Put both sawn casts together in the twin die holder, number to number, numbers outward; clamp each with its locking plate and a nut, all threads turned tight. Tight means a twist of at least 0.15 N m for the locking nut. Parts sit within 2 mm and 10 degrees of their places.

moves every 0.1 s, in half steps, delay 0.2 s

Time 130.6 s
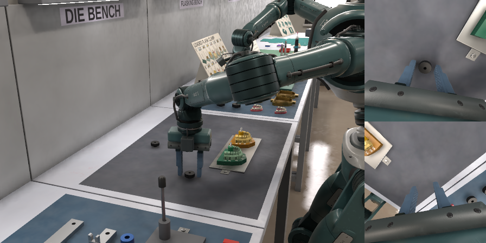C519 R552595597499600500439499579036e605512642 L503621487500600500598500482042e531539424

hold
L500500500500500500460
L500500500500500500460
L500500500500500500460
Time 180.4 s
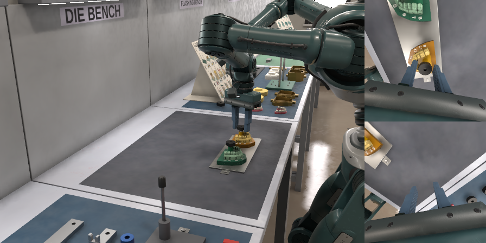C519 R552595597499600500439499579036e605512642 L546609546500600500427500569035e520526481

L500500500501386498500
L500500500500384500500
L502500501498384499500e499498497
L500500500501386498500
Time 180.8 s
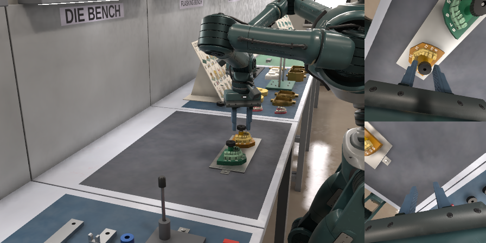C519 R552595597499600500439499579036e605512641 L546609546501600501400501493035e520525481

L500500500501386498500e501496503
L500500500501384498500
L500500500498384499500
L500500500498386499500
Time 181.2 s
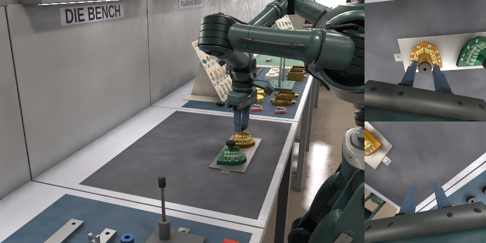C519 R552595597499600500439499579036e605512642 L546609546501600501446501416035e520525481

L500500500500386500500e501498503
L500500500500386500500
L500500500501384498500
L500500500501400498500e501498503
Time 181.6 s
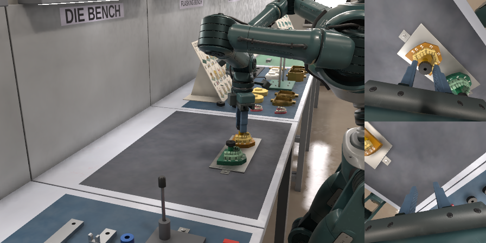C519 R552595597499600500439499579036e605512642 L546609546500600501526501403035e520525481

L500500500500478500500
L500500500499562502482
L500500500500606500500
L500500500502614501500e501500503
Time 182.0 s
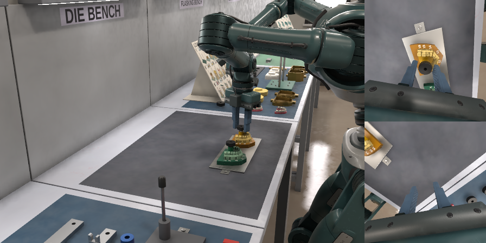C519 R552595597499600500439499579036e605512642 L546609546500600501561501421035e520525481

L500500500502614501500
L500500500502616501500
L500500500500614500500e501500503
L500500500499614502500
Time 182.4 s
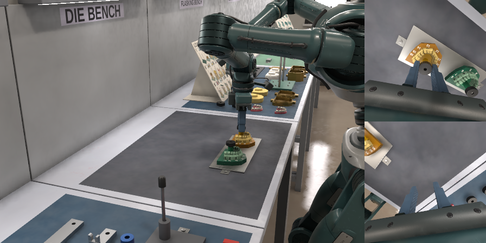C519 R552595597499600500439499579036e605512641 L546609546501600501484501401026e520525481

L500500500502616501500
L501500498502616501500e501498503
L501500498499616502500
L501500498499616502500
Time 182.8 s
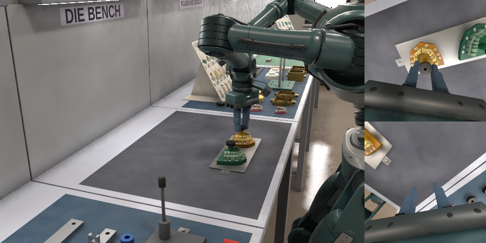C519 R552595597499600500439499579036e605512641 L546609546501600501417501445026e520526481

L501500498499614502500
L501500498499614502500e500498500
L499500497499614502500
L498500499502616501500e503496505
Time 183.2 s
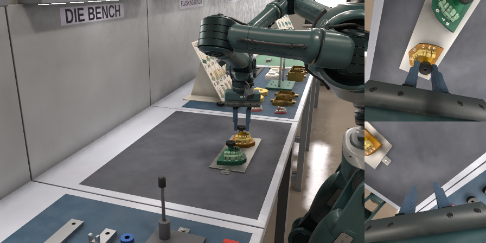C519 R552595597499600500439499579036e605512642 L546609546501600501403501524026e520526481

L498500499502616501500
L498500499501616503500
L498500499501614503500e501498503
L498500499501614503500
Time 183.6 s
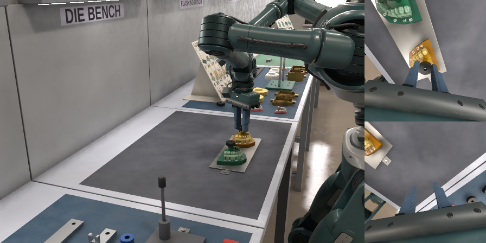C519 R552595597499600500439499579036e605512642 L546609546501600500444500583026e520525482

L498500499501614503500
L498500499502616501500e499498496
L498502499500616500500
L498502499500616500500
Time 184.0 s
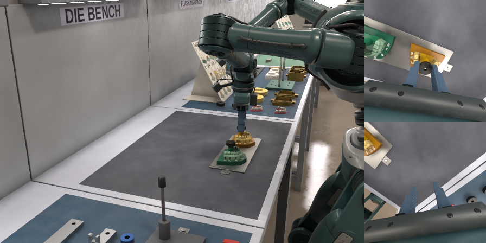C519 R552595597499600500439499579036e605512642 L546609546500600501532499595026e520526482

L498502499502614501500e501498503
L498502499501614503500
L498502499501614503500
L500502500500608500500
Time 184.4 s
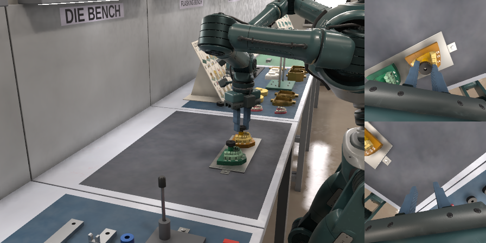C519 R552595597499600500439499579036e605512642 L546609546500600501592499540026e520525482

L500502500499570502500
hold
L500500500500504500500
hold
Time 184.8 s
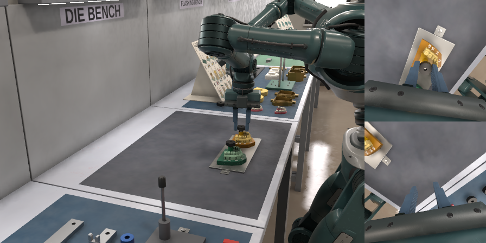C519 R552595597499600500439499579036e605512642 L546609546500600501598500481026e520526481

hold
L500500500500454500510e501494503
L500500500500408500509
L500500500500388500500
L500500500501386498500e501500503
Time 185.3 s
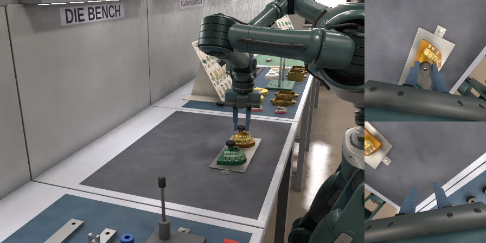C519 R552595597499600500439499579036e605512641 L546609546500600501600500491029e520525481

L500500500501384498500
L500500500501384498500
L500500500500386500500e499500497
L500500500498386499500
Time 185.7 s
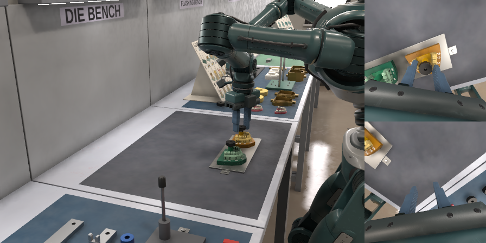C519 R552595597499600500439499579036e605512642 L546609546500600501575499566035e520525481

L500500500498386499500e501498504
L500502500501384498500
L500500500501384498500e501498498
L500500500501386498500
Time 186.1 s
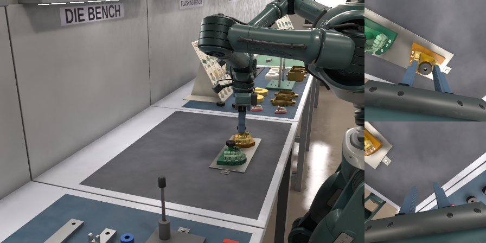C519 R552595597499600500439499579036e605512642 L546609546500600501502499600035e520526482

L500498500500386500500
L500500500498386499500e501498504
L500502500499384497500
L500500500501384498500
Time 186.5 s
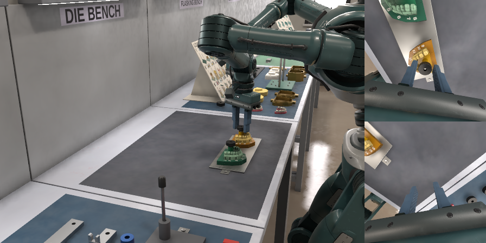C519 R552595597499600500439499579036e605512642 L546609546500600501428499569035e520526481

L500500500500386500500e500500500
L500500500500386500500
L500500500501386498500
L500500500501386498500e501500503
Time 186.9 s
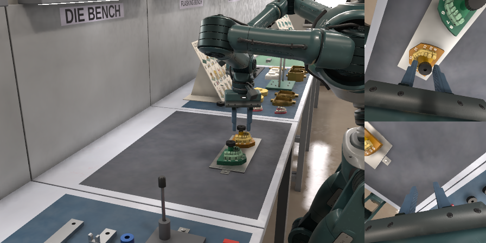C519 R552595597499600500439499579036e605512642 L546609546500600501400500493035e520526481

L500500500499386497500
L500500500498384499500
L500500500500384500500e500500500
L500500500500386500500
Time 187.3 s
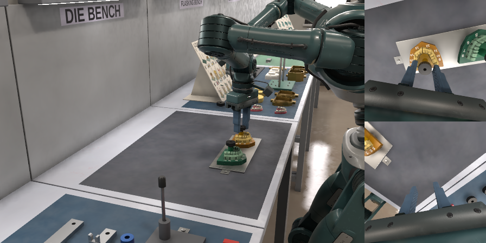C519 R552595597499600500439499579036e605512641 L546609546500600501430501429035e520526481

L500500500501386498500e501498503
L500500500501384498500
L500500500500384500500
L500500500500400500500
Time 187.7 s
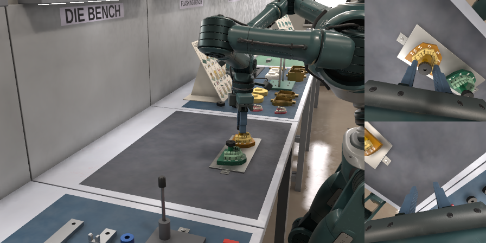C519 R552595597499600500439499579036e605512641 L546609546500600501515501401035e520526481

L500500500500478500500e501498503
L500500500500562500482
L500500500500606500500
L500500500500614500500e500496500
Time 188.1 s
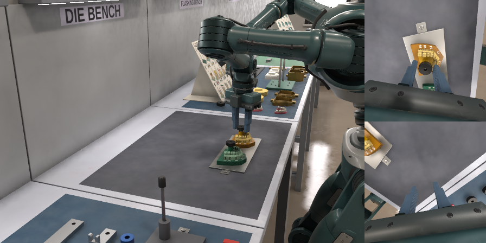C519 R552595597499600500439499579036e605512642 L546609546500600501567501425035e520527481

L500500500500614500500
L500500500501614503500
L500500500502616501500e501498503
L500500500500616500500
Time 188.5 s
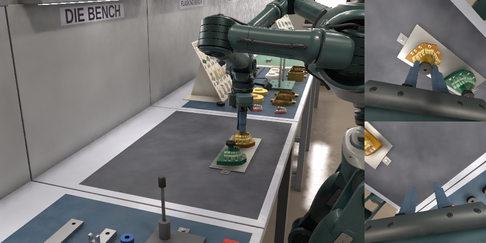C519 R552595597499600500439499579036e605512642 L546609546500600501494501400027e520526481

L500500500500614500500
L500500500499614502500
L500500500501616503500e501498503
L500500500501616503500
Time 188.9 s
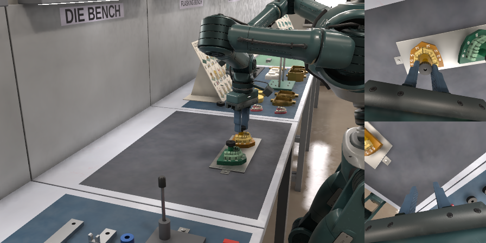C519 R552595597499600500439499579036e605512641 L546609546501600501423501437027e520526481

L500500500499616502500
L500500500499614502500e500496500
L500500500501614503500
L498500499501616503500e501494503
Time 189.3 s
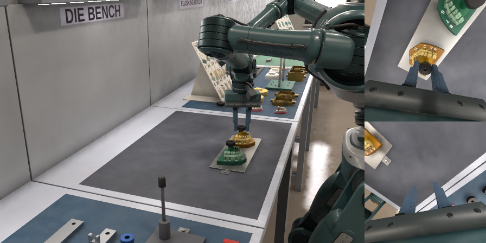C519 R552595597499600500439499579036e605512642 L546609546501600501401501515027e520526481

L498500499501616503500
L498500499501614503500
L498500499501614503500e501498503
L498500499501616503500
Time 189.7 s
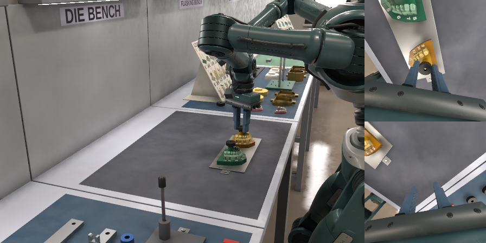C519 R552595597499600500439499579036e605512642 L546609546501600500444500583027e520526482

L498500499502616501500
L498500499502614501500e499498496
L500500500502614501500
L500500500502614501500e501496503
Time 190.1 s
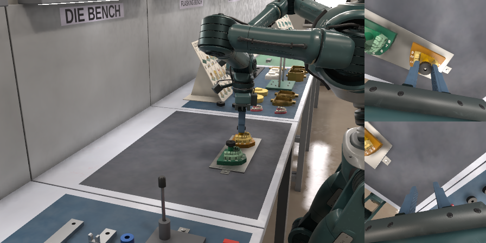C519 R552595597499600500439499579036e605512642 L546609546500600500513500599027e520526482

L500500500502616501500
L498500499502616501500
L498500499502616501500e501498498
L498500499501606503500
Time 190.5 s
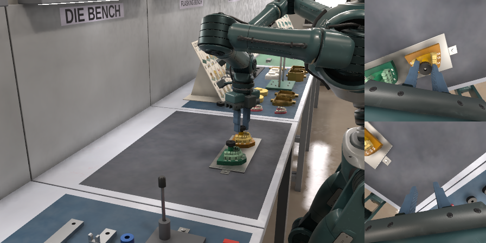C519 R552595597499600500439499579036e605512642 L546609546500600501587500549027e520525482

L500500500499568502500
L500500500499528502500
hold
hold
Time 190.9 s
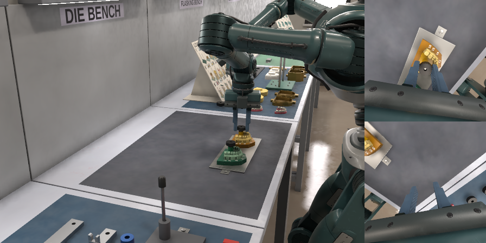C519 R552595597499600500439499579036e605512642 L546609546500600501598500481027e520525482

L498500499500452500510
L498500499500406500508e500498500
L500500500500386500500
L502500501500386500500
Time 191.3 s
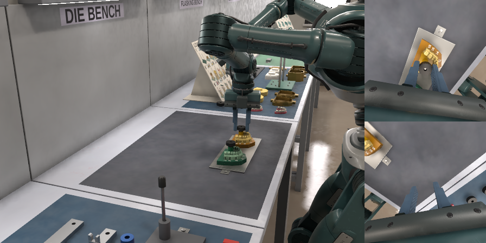C519 R552595597499600500439499579036e605512642 L546609546500600501600500490031e520526481

L500500500500386500500e500498500
L500500500500386500500
L500500500500384500500
L500500500500384500500e500498500
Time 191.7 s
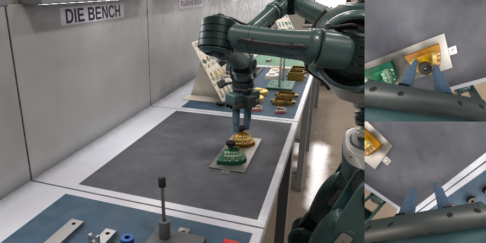C519 R552595597499600500439499579036e605512642 L546609546500600501575499566035e520526481

L500500500500384500500
L500500500500386500500
L500500500501386498500e500500500
L500500500501384498500
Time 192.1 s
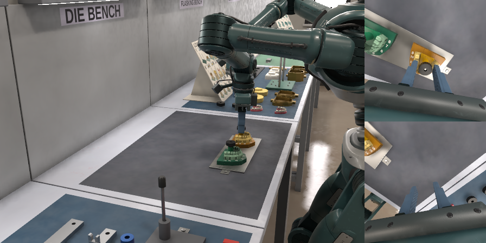C519 R552595597499600500439499579036e605512642 L546609546499600501502499600035e520525482

L500500500498384499500
L500500500498386499500e499500497
L500498500500386500500
L500498500500386500500e500498500
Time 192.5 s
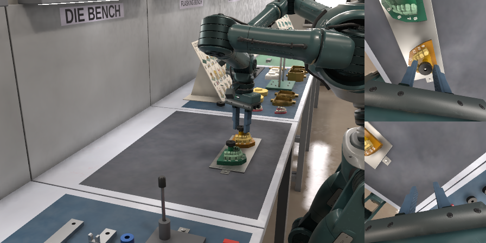C519 R552595597499600500439499579036e605512642 L546609546500600500427500568035e520526482

L500500500501386498500
L500500500501384498500e499498496
L500500500500384500500
L500500500500386500500
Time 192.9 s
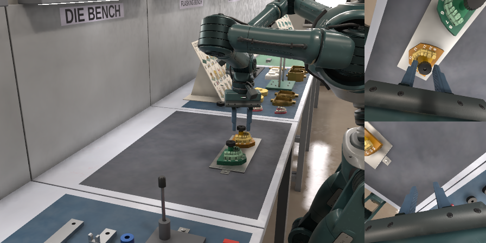C519 R552595597499600500439499579036e605512642 L546609546500600500400500504035e520526481

L502500501501386498500e500500500
L500500500501384498500
L500500500500384500500
L500500500500386500500e500500500
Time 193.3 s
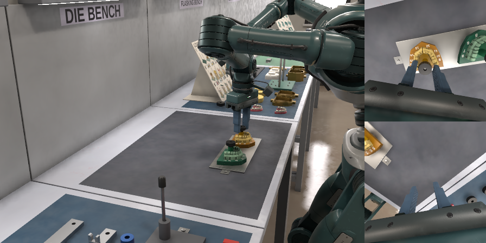C519 R552595597499600500439499579036e605512642 L546609546500600501430501429035e520526481

L500500500500386500500
L500500500501384498500e501498503
L500500500501384498500
L498498499500400500500
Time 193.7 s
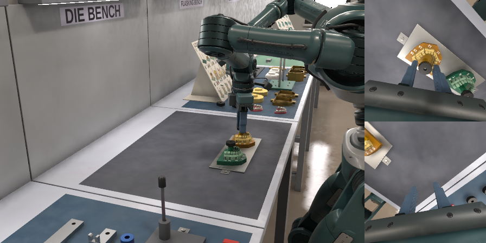C519 R552595597499600500439499579036e605512642 L546609546500600501516501401035e520526481

L500500500500478500500
L500500500500562500482e501498503
L500500500500606500500
L500500500500614500500
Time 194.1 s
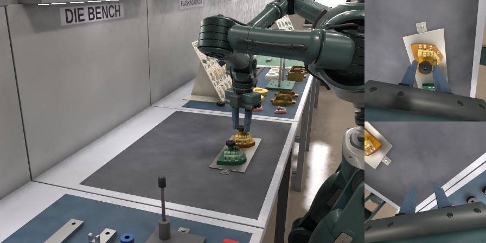C519 R552595597499600500439499579036e605512642 L546609546500600501567501426035e520526481

L500500500500614500500e500496500
L500500500500614500500
L501500498499616502500
L501500498502616501500e501498503
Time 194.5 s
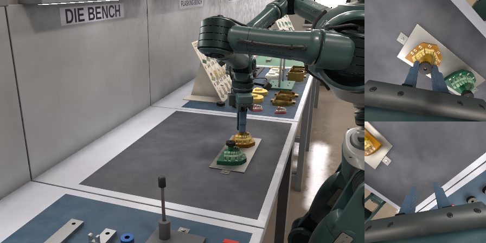C519 R552595597499600500439499579036e605512642 L546609546501600501495501400027e520526481

L501500498500616500500
L501500498500614500500
L501500498500614500500
L501500498499616502500e500494500
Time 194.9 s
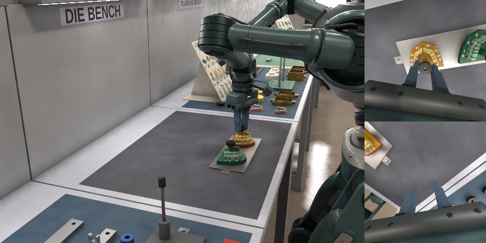C519 R552595597499600500439499579036e605512642 L546609546501600501423501437027e520526482

L499500497501616503500
L499500497501614503500
L499500497499614502500e500496500
L499500497499616502500
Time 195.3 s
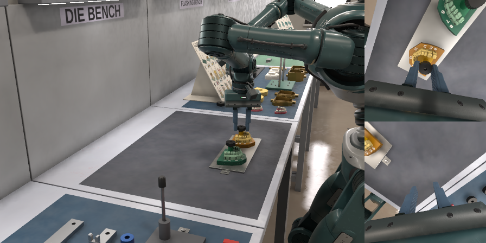C519 R552595597499600500439499579036e605512642 L546609546501600501401501514027e520526482

L499500497499616502500
L499500497501614503500e503496505
L498500499501614503500
L498500499501616503500
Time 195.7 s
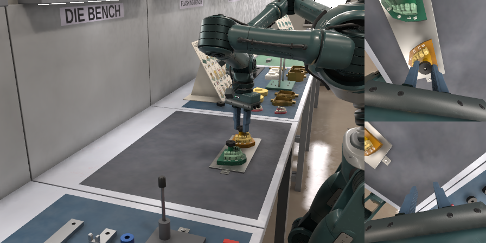C519 R552595597499600500439499579036e605512642 L546609546501600500443500582027e520526482

L498500499501616503500e501498503
L498500499501614503500
L498500499502614501500
L498500499502616501500e499498496
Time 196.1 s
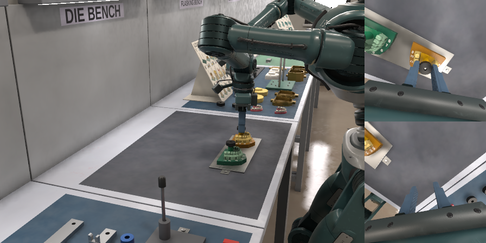C519 R552595597499600500439499579036e605512641 L546609546500600500522500597027e520526482

L498500499502616501500
L498500499502616501500
L498500499500614500500e501498503
L500500500500606500500
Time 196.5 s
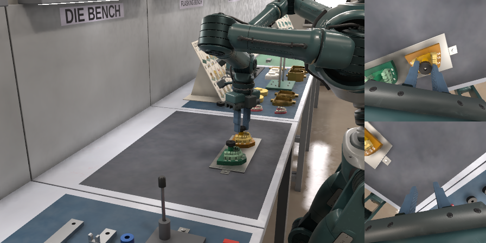C519 R552595597499600500439499579036e605512642 L546609546500600501581500558027e520525482

L500500500500570500500
hold
hold
hold
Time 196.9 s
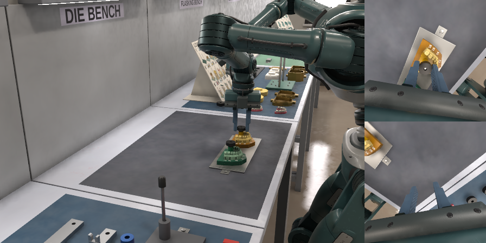C519 R552595597499600500439499579036e605512641 L546609546500600501598500482027e520525481

L500500500500458500510
L500500500500414500508e501496503
L500500500500394500500
L500500500500392500500
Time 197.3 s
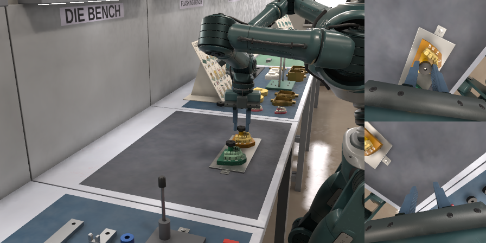C519 R552595597499600500439499579036e605512641 L546609546500600501599500490027e520526481

L500500500500392500500e499500497
L500500500501392498500
L500500500499392497500e500498500
L500500500498392499500
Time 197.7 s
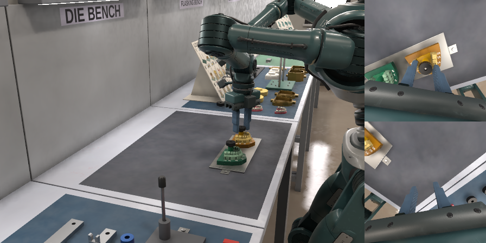C519 R552595597499600500439499579036e605512642 L546609546500600501578500562035e520526481

L499500502498394499500
L502500501500394500500e500500500
L500500500500392500500
L500500500500392500500e500498500
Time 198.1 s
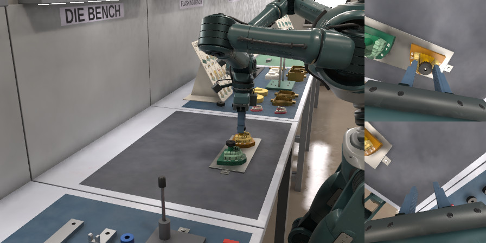C519 R552595597499600500439499579036e605512642 L546609546500600500522500598035e520526482

L500500500501392498500
L500500500499392497500e500498500
L500500500499392497500
L500500500500392500500
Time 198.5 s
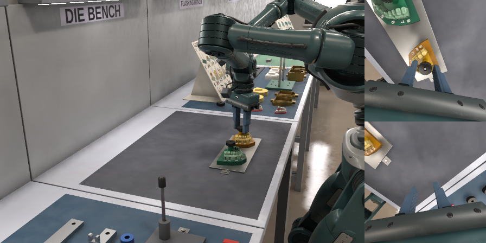C519 R552595597499600500439499579036e605512642 L546609546500600501439499579035e520526481

L501500498500392500500e499500496
L500500500498394499500
L499500502499392497500e500498500
L500500500501392498500
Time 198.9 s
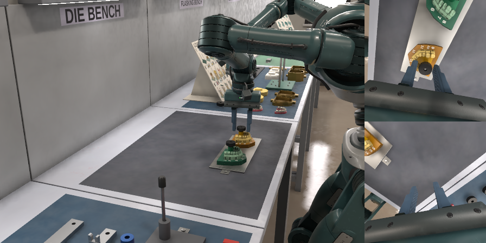C519 R552595597499600500439499579036e605512642 L546609546501600501403500523035e520526481

L500500500500392500500
L500500500500394500500e500500500
L500500500500394500500
L500500500501392498500e501498503
